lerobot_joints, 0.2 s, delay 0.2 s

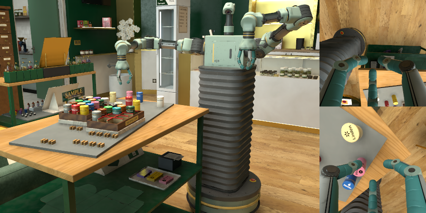R joints 112 78 -118 79 -117 104 -46, 419 -600 140, -1 0 -100, -97 -23 1, 51, tips 0 -33 146, 29 17 147, -29 17 146. L joints 139 49 -125 118 149 -97 -61, 398 254 291, 0 0 -100, 85 53 0, 26, tips 0 21 147, 18 -10 147, -18 -11 147. Torso joints 397. Base. Camera 2045 776 470, -81 -54 -23, -55 84 0
{"right_j1.pos": 112.4, "right_j2.pos": 77.7, "right_j3.pos": -117.6, "right_j4.pos": 78.9, "right_j5.pos": -116.7, "right_j6.pos": 103.6, "right_j7.pos": -45.9, "right_grip.pos": 36, "right_thumb_x.pos": 0.0, "right_thumb_y.pos": -33.5, "right_thumb_z.pos": 146.3, "right_index_x.pos": 29.5, "right_index_y.pos": 16.7, "right_index_z.pos": 146.8, "right_middle_x.pos": -28.9, "right_middle_y.pos": 17.0, "right_middle_z.pos": 146.3, "left_j1.pos": 138.8, "left_j2.pos": 48.7, "left_j3.pos": -124.5, "left_j4.pos": 118.1, "left_j5.pos": 148.9, "left_j6.pos": -97.5, "left_j7.pos": -60.6, "left_grip.pos": 18, "left_thumb_x.pos": 0.0, "left_thumb_y.pos": 21.1, "left_thumb_z.pos": 146.6, "left_index_x.pos": 18.1, "left_index_y.pos": -10.1, "left_index_z.pos": 147.0, "left_middle_x.pos": -18.0, "left_middle_y.pos": -10.5, "left_middle_z.pos": 146.5, "t1.pos": 397.2, "forward.pos": 0.0, "left.pos": 0.0, "turn_left.pos": 0.0}

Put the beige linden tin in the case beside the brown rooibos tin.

{"right_j1.pos": 100.8, "right_j2.pos": 65.0, "right_j3.pos": -116.0, "right_j4.pos": 55.2, "right_j5.pos": -105.3, "right_j6.pos": 94.7, "right_j7.pos": -51.3, "right_grip.pos": 36, "right_thumb_x.pos": 0.0, "right_thumb_y.pos": -33.5, "right_thumb_z.pos": 146.3, "right_index_x.pos": 29.6, "right_index_y.pos": 16.7, "right_index_z.pos": 146.8, "right_middle_x.pos": -29.0, "right_middle_y.pos": 17.2, "right_middle_z.pos": 146.2, "left_j1.pos": 139.0, "left_j2.pos": 48.8, "left_j3.pos": -124.5, "left_j4.pos": 118.3, "left_j5.pos": 149.0, "left_j6.pos": -97.5, "left_j7.pos": -60.5, "left_grip.pos": 18, "left_thumb_x.pos": 0.0, "left_thumb_y.pos": 20.8, "left_thumb_z.pos": 147.3, "left_index_x.pos": 18.1, "left_index_y.pos": -10.1, "left_index_z.pos": 147.0, "left_middle_x.pos": -18.1, "left_middle_y.pos": -10.6, "left_middle_z.pos": 146.5, "t1.pos": 397.2, "forward.pos": 0.0, "left.pos": -0.1, "turn_left.pos": 0.0}
